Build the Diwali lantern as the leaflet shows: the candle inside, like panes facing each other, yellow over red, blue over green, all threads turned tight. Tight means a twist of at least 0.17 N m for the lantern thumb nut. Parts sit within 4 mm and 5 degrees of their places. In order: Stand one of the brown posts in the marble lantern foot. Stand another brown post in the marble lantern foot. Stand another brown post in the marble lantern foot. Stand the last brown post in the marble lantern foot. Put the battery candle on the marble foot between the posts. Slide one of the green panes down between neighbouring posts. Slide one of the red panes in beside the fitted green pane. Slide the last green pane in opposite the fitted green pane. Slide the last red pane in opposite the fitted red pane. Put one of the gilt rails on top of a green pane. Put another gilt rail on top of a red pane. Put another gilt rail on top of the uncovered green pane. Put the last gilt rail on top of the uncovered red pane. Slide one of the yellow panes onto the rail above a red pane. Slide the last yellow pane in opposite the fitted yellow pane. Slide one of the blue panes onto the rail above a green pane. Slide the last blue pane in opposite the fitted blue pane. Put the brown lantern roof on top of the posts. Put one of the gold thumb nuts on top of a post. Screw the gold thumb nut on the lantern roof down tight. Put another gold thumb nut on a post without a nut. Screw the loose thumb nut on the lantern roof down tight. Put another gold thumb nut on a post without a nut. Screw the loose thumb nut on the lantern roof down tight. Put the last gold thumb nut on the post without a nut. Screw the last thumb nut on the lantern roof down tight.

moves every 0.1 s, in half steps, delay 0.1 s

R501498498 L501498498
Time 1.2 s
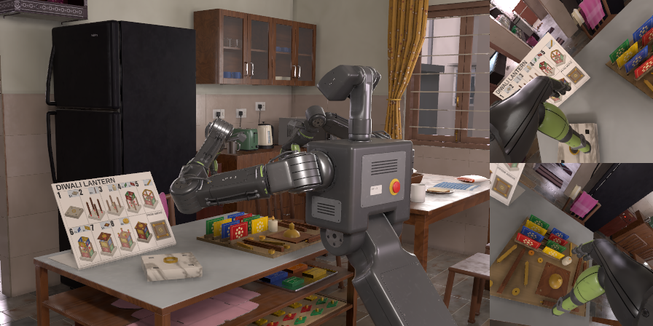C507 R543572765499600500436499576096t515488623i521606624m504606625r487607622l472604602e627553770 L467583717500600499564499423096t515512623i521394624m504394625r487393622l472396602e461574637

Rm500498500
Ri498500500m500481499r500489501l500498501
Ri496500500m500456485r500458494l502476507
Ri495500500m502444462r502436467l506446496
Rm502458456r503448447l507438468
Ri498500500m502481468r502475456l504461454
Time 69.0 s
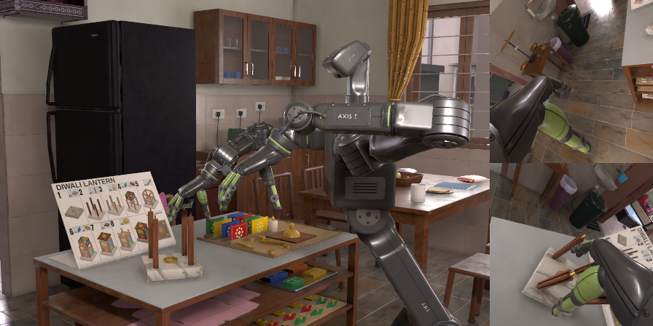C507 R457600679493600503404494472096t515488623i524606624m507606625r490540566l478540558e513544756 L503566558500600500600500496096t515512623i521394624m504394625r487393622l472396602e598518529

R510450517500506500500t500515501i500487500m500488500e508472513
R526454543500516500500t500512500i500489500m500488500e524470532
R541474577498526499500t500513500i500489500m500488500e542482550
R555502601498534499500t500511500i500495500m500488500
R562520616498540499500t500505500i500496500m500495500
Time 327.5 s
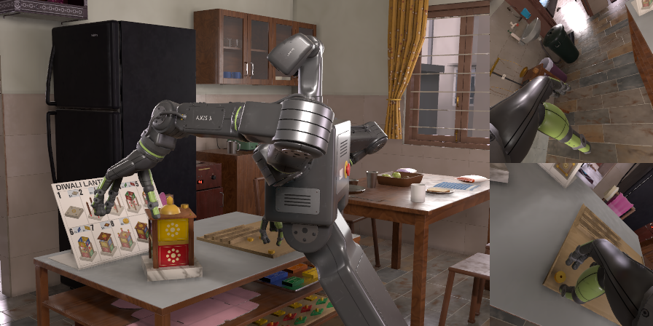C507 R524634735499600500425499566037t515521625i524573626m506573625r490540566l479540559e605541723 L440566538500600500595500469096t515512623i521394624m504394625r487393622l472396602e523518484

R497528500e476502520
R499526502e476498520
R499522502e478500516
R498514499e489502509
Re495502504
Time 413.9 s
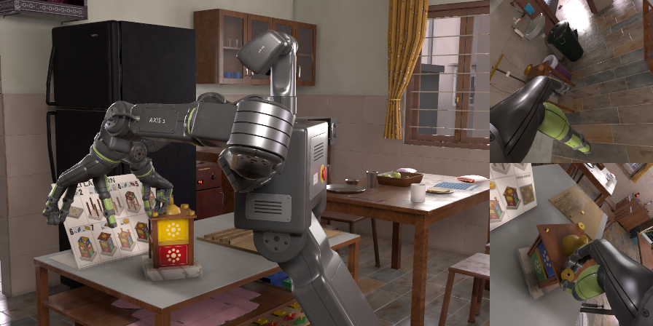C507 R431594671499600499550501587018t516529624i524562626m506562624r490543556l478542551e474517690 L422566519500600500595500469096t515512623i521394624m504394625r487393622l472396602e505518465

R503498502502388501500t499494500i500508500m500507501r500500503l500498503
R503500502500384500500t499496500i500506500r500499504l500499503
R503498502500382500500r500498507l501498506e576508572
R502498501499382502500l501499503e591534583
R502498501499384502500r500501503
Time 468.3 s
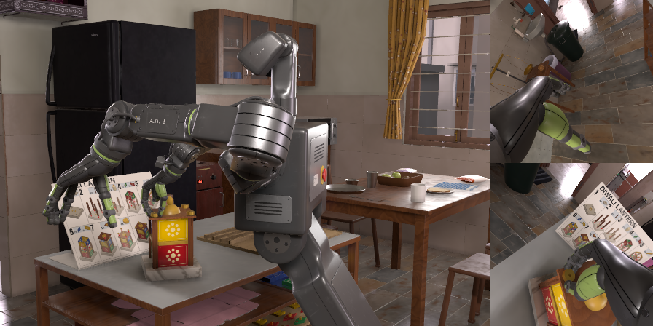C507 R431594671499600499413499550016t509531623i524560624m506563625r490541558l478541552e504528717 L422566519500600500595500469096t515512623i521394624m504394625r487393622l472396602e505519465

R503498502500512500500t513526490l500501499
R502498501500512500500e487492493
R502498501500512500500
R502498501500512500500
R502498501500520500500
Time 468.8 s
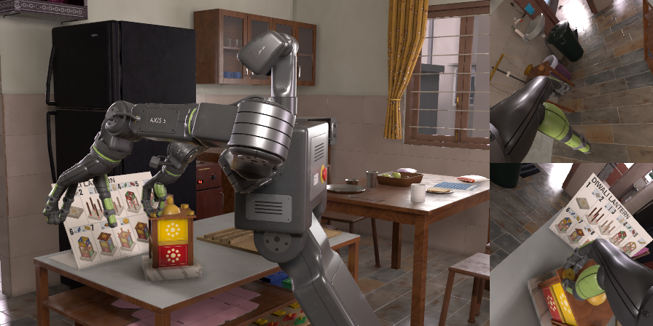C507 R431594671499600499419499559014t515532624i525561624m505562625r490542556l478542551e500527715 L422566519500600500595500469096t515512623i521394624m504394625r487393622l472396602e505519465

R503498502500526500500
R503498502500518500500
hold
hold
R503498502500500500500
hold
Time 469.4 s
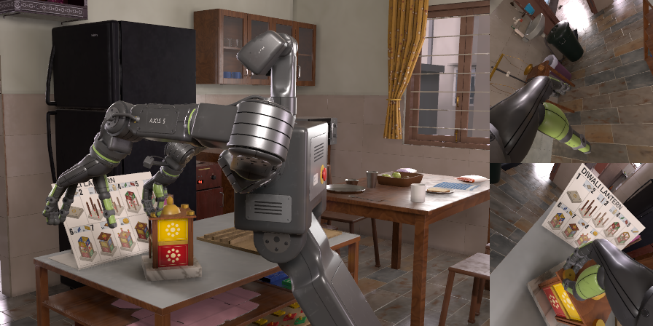C507 R431594671499600499427500569014t514532623i525560624m505562625r490542556l478542551e497527713 L422566519500600500595500469096t515512623i521394624m504394625r487393622l472396602e505519465

hold
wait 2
Rt505515495i498493498m501491497r500501500
R503496502t501503500i500499500m500498500r500501500
Rt500498500i500502500m500502500r500499500
R504496505t500496500i500504500m499503500r500499500
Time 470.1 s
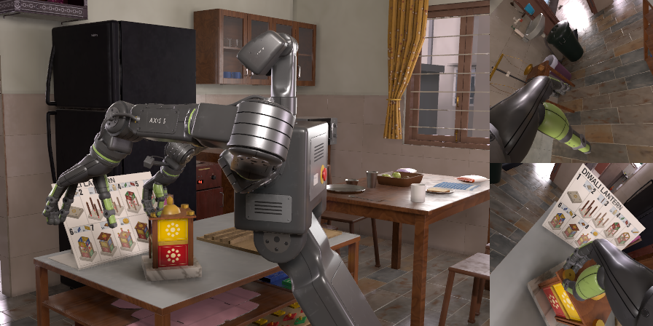C507 R431594671499600500427500568015t514532624i525560625m505563626r490542556l478542551e497527713 L422566519500600500595500469096t515512623i521394624m504394625r487393622l472396602e505519465

Rt501493500i500508500m500508500r500499501l500499501
Rt501492500i500509500m501507500r500498503l500500503
Rt501494500i499507500r500499506l500499504
Rl501497504
R503494500i499502501m501501500r500500503l501498505
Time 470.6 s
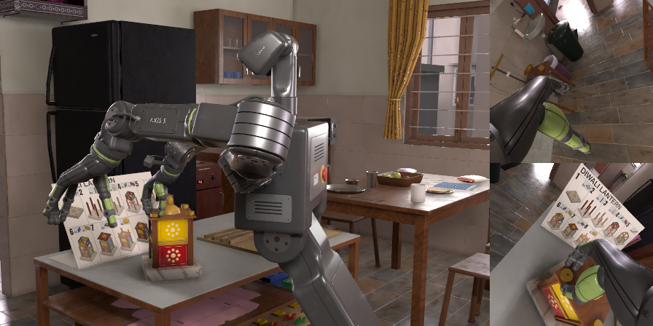C507 R431594672499600499427500569033t514523624i525571625m505571625r490540559l478541554e497527713 L422566519500600500595500469096t515512623i521394624m504394625r487393622l472396602e505519465

R503476500r500500502
R505452504r500500502
R513426517500504500500r500500502l500500502
R527414534500508500500r500500502
R554446566500516500500r500500502e576486528
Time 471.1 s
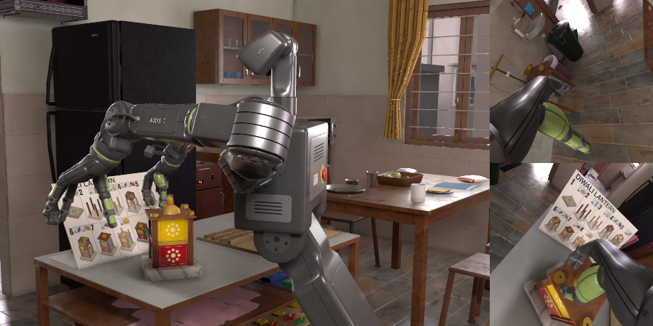C507 R432584673499600500428499570036t514522624i524573626m506572625r490540564l479539559e500523714 L422566519500600500595500469096t515512623i521394624m504394625r487393622l472396602e505519465

R575488594500524500500e599512537
R586512607498528499500e612530536
R586518607500528500500
R583524604500528500500
R581528603501528498500
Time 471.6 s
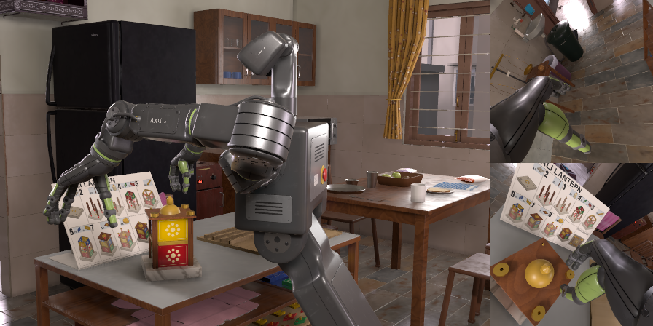C507 R450580697498600499444499583036t514522624i524573626m506572625r490540566l478539560e527527723 L422566519500600500595500469096t515512623i521394624m504394625r487393622l472396602e505519465

R582532601501526498500
R581536600500526500500
R579540599500526500500
R579542599501526498500
R577546598501526498500
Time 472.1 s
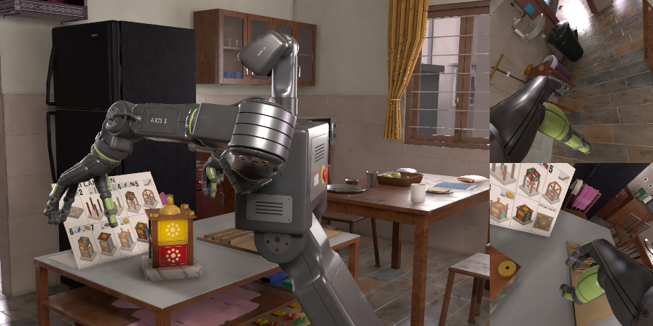C507 R472589725498600499467500594036t514521624i524573626m506572625r490540566l478539560e556542721 L423566519500600500595500469096t515512623i521394624m504394625r487393622l472396602e505519465

R576550597500526500500e560532472
R574554596502526501500
R572558594502526501500
R574564593501524498500
R572564592501524498500e517506490
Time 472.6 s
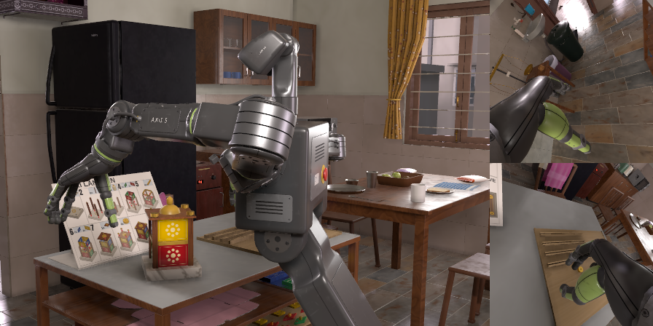C507 R493604752498600499491500600036t514521624i524573626m506572625r490540566l478539560e572549715 L423566519500600500595500469096t515512623i521394624m504394625r487393622l472396602e505519465

R570566590501524498500e505506496
R567568588502524501500e491494506
R562568585502522501500e477478515
R556566575503520500500e465472521
R535556550503514500500e459476522
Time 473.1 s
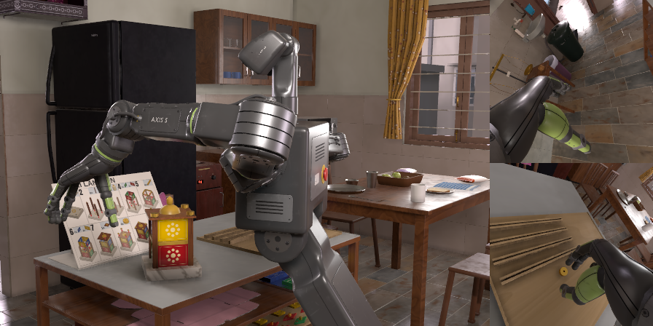C507 R513623776498600499513501599036t514521624i524573626m506572625r490540566l478539560e572548715 L423566520500600500595500469096t515512623i521394624m504394625r487393622l472396602e505519465

R514544522e464484519
R499524504
R497506498500502500500
hold
hold
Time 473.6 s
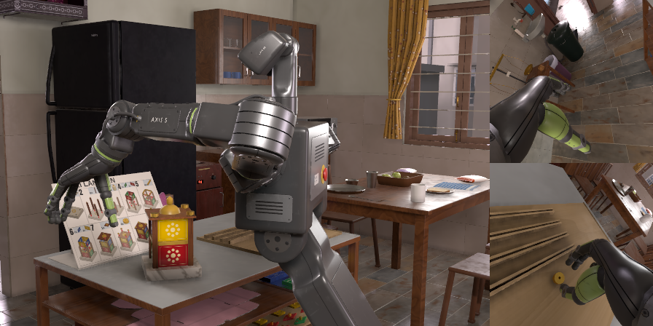C507 R518633783499600500519500598036t514521624i524573626m506572625r490540566l478539560e565544718 L423566520500600500595500469096t515512623i521394624m504394625r487393622l472396602e505519465

hold
hold
R497500498
R494500498
R494498498
hold
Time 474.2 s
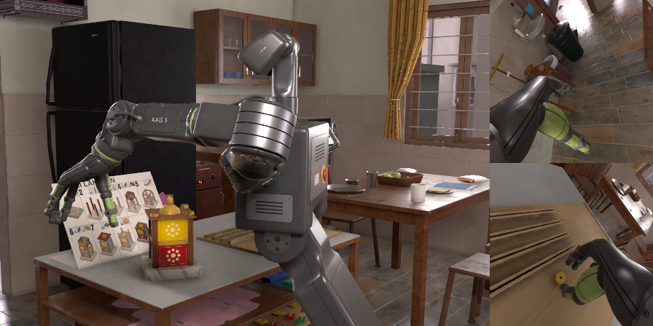C507 R517633783498600500520500598036t514521624i524573626m506572625r490540566l478539560e565544719 L423566520500600500595500469096t515512623i521394624m504394625r487393622l472396602e505519465

hold
R501508498
R501518498
R498524499
R498524499
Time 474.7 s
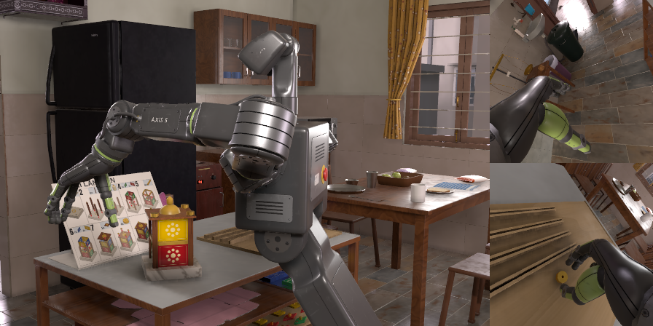C507 R517636783498600500520500598036t514521624i524573626m506572625r490540566l478539560e563544719 L423566520500600500595500469096t515512623i521394624m504394625r487393622l472396602e505519465

R498524499
R500522500
R500512497
R500502497
hold
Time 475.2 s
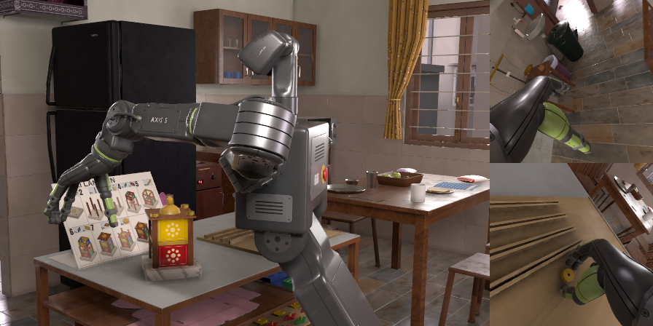C507 R517641783498600500520500598036t514521624i524573626m506572625r490540566l478539560e559544721 L423566520500600500595500469096t515512623i521394624m504394625r487393622l472396602e505519465

hold
Rt501504501i500493500m500495500
Ri500494500
Rt500504500i500493499m500495500
Rt500505500i500493500m500495500
Rt500505500i500494500m500495500
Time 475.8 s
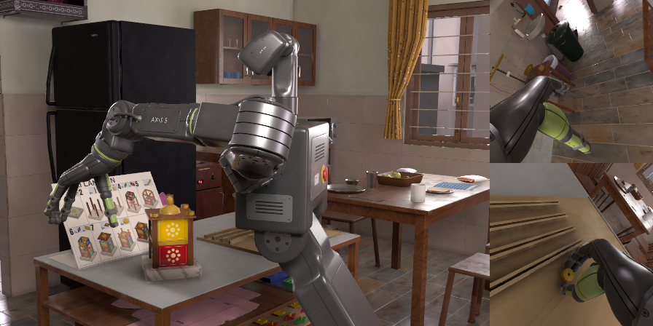C507 R517641783498600500520500598027t515525625i524567625m506567625r490540566l478539560e559544721 L423566519500600500595500469096t515512623i521394624m504394625r487393622l472396602e505519465

Rt500505500i500495500m500495500
Rt500505500i500493500m500495500
Rt500501500i499497500m500499500
Rt500506499i499496499m500498499l500500499
Rt501511497i499495498m500497498r500500497l501500497
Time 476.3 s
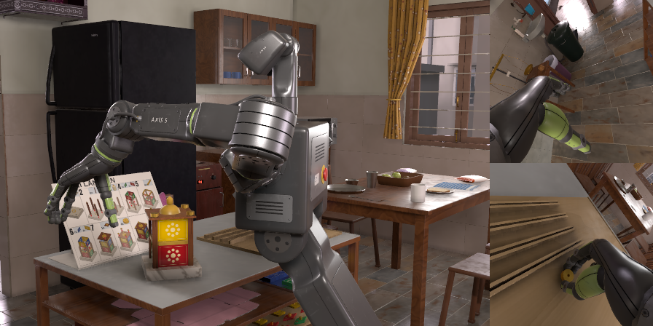C507 R517641783498600500520500598019t515528625i524562627m506562626r490540566l478539560e559544721 L423566519500600500595500469096t515512623i521394624m504394625r487393622l472396602e505519465

R500498500t501513496i499494497m500495497
R498480499
R495458496500496500500t501513497i498492498m500493498r500500497l501500497
R476442478500476500500
R458436460500454500500r500500497e554492480
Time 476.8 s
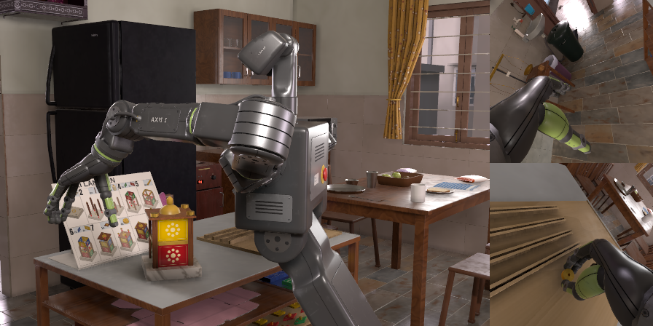C507 R516635782499600500516500599017t515530625i524562626m507561625r491540562l479539556e562544720 L423566520500600500595500469096t515512623i521394624m504394625r487393622l472396602e505519465

R445436450502440501500m499494498r499500497l500500498
R440438447500434500500
R437440444500432500500
R437444444499432502500t501513496r500501498l500501498
R438446445499432502500
